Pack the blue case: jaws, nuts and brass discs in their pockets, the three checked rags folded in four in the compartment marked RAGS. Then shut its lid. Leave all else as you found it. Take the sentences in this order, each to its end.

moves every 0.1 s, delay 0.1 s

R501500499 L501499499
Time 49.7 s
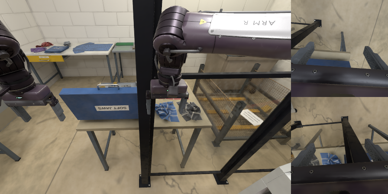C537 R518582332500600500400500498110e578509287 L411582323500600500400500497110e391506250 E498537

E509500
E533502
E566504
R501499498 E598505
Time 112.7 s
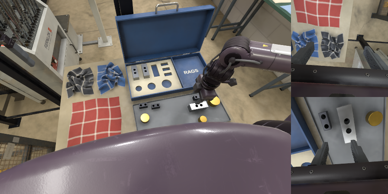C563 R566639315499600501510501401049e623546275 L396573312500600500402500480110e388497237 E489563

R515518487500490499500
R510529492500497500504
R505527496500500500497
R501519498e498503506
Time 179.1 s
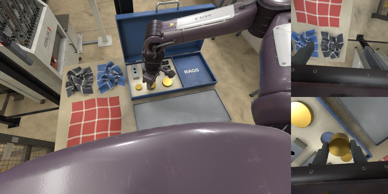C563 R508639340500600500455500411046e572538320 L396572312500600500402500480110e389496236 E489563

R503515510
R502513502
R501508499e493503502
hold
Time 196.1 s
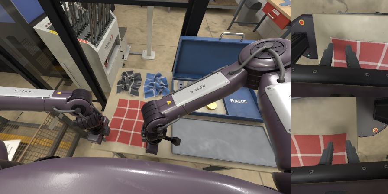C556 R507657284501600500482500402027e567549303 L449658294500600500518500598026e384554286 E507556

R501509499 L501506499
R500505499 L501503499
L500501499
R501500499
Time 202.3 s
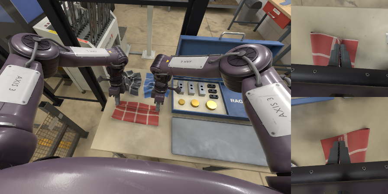C556 R516657333492593463484462409002e557552303 L458657343493593463516538591002e429552315 E507556

R502502503499500500500 L502502503
hold
R501500498
L500499498
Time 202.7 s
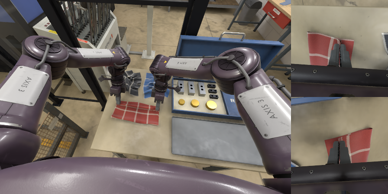C556 R516658334492592462484462409002e555553303 L458658345492592462516538591002e432553315 E507556

hold
R502499498500500500518 L500500499500500500518
hold
hold
hold
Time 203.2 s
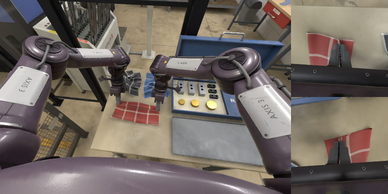C556 R517658334492592462484462409010e555553303 L458658345492592462516538591002e432553315 E507556

hold
hold
hold
hold
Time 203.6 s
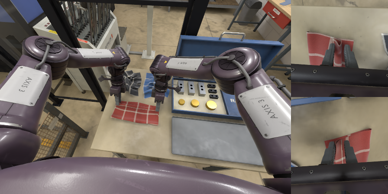C556 R517658334492592462484461409020e555553303 L458658345492592462516538591020e432553315 E507556

hold
R500500498
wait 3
R501499499 L501498499
R501498500 L501497500
R502496502 L501495502
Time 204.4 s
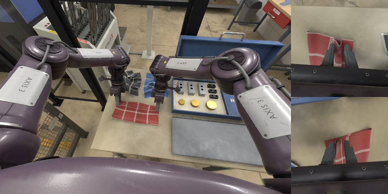C556 R516658334492592462484462409020e555553303 L458658345492592462516538591020e432553315 E507556

R502494504 L501494504
R502492505 L501492506
R503490506 L501490506
R505487505504500499500 L499487506503500500500
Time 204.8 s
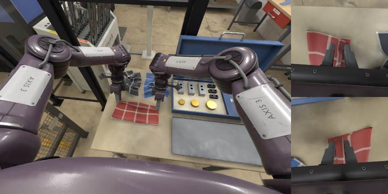C556 R517655337492592462484461409020e553552303 L459655348492592462516538591020e435552316 E507556

R507484504508500498500 L497484505508500499500
R510480500512500497500 L495479502512500498500
R511476497515500497500 L494476499515500497500
R510476497515500497500 L495477499516500497500
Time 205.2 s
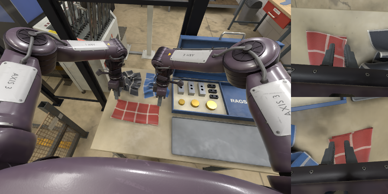C556 R520648339496597476483475405020e567543301 L457647350494597475517525595020e419544312 E507556

R509479497514500498500e524479493 L496479499514500497500e469484485
R508484498511500498500 L496483500511500497500
R507487499508500498500 L497487500508500498500
R504491499506500499500 L498491499506500499500
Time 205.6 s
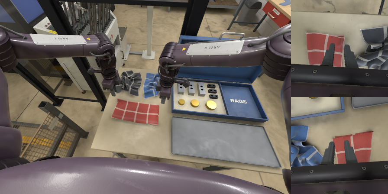C556 R524640339500600495483495402020e576535299 L455639351499600495517505598020e407539306 E507556

R504494499504500500500 L499494499504500499500
R502496498502500500500 L500496499
hold
R501500499
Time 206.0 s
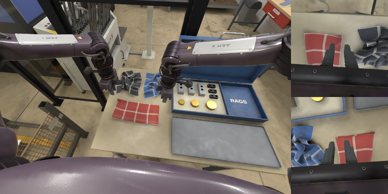C556 R525637338500600500482500402020e578533298 L454637351500600500517500598020e404538304 E507556

R501500499
hold
hold
R503499497500498500500 L501500498500503501500
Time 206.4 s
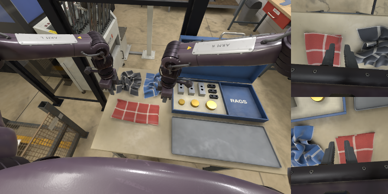C556 R525637338500600500483500402020e578534298 L454637351500600500517500598020e404538304 E507556

R506499496500495500500 L501501497500505501500
R510498495500492500500 L501502496500508500500
R512498494500490500500 L502502495500511500500
R515497493500487500500 L502503494500514500500
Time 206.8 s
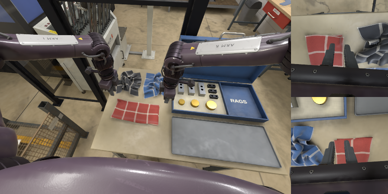C556 R528637337500600500494500400020e581532296 L454638350499600499529501596020e405538304 E507556

R517497491500484500504 L502504494500516500504
R518497490500483500500 L501505494500517500500
R518497491500483500500 L502505494500518500500
R518498491500483500500e510491493 L502504494501518500500e504497501
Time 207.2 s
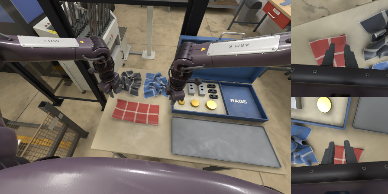C556 R536636333500600500519500402022e587529293 L455641347499600499553501585024e405538304 E507556

R518498491500484500500 L502504494501517500500
R517497491500484500500e514498492 L501505494500517500500
R517497491500483500500e517504492 L501505493500517500500
R518497491500483500500e518506491 L502504494500517500500
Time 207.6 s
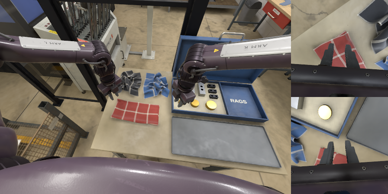C556 R543635330500600500544500410024e593527289 L455643345499600500574501568024e405537305 E507556

R518497491500483500500e518507490 L502504494500517500503e500505502
R518497491500484500503 L501505494500517500500e499509501
R517498491500484500500 L501505493500517500500
R517497491500483500500 L501505493500517500500
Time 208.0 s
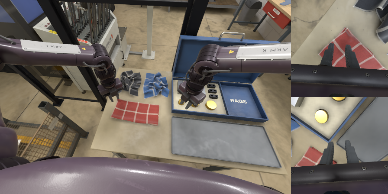C556 R551634326500600500565500424027e600528284 L456646343499600500589501546024e404539304 E507556

R517497491500483500497e513501490 L501505494500517500503
R517497491500483500500e515506489 L501505495500518500497
R518498491500483500500e515508489 L502504495500518500500e500505500
R518498491500484500500e513504488 L501504495500517500500e498510500
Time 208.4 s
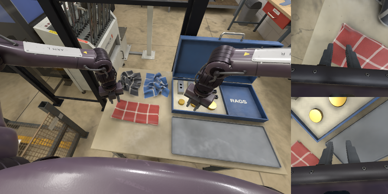C556 R559633323500600500583500444024e607529278 L456648341499600500598501520026e404539305 E507556

R517497491500484500500e510501489 L501505495500517500500
R516497492500483500500e511503489 L500505495500517500500
R515497492500483500500e511507489 L501504495500517500500
R514498493500485500500e509505490 L501506495500515500500
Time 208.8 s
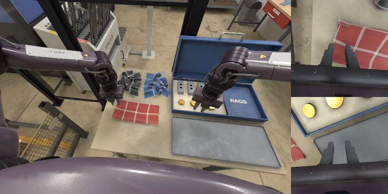C556 R566632320500600500594500467024e613531272 L457651339499600500600501493024e405541305 E507556

R513498494500488500504e506502492 L501508495500512500500e500509501
R511498495500492500500 L500512495500507499504e499514501
R508499496500495499500 L500515496e501514502
R505499497500497499500 L500513498e502514502
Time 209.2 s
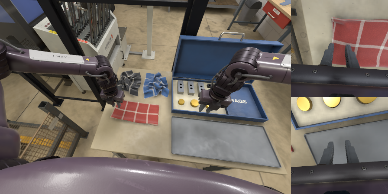C556 R571632318500600500598500480029e616531268 L457656338500600500598500482024e404545306 E507556

R504500498500498500497 L500511499e503513502
L500507499501499500504e501509501
R501499499 L500504499501500500497e499508501
L499501499500500500500
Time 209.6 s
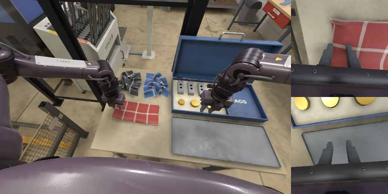C556 R572632318500600500598500482025e617531267 L457660338500600500598500482028e404549305 E507556

R500499499 L499500499
L500499499500500500507
hold
hold
hold
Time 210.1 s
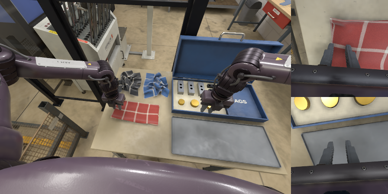C556 R572632318500600500598500482026e617531267 L457660337500600500598500482025e404550305 E507556

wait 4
R499499499 L499499500
R498499500
L499500499
hold
hold
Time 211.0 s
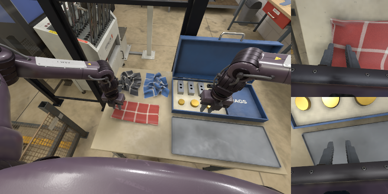C556 R572632318500600500598500482026e616531267 L457660338500600500598500482025e404550305 E507556

hold
hold
L499500499
L499501499
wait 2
L500500499
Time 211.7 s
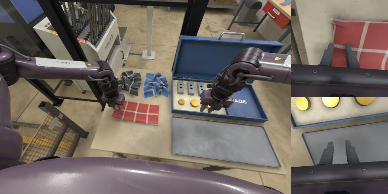C556 R572632318500600500598500482026e616531267 L457660338500600500598500482025e404550305 E507556

hold
L500500499500500500475
hold
hold
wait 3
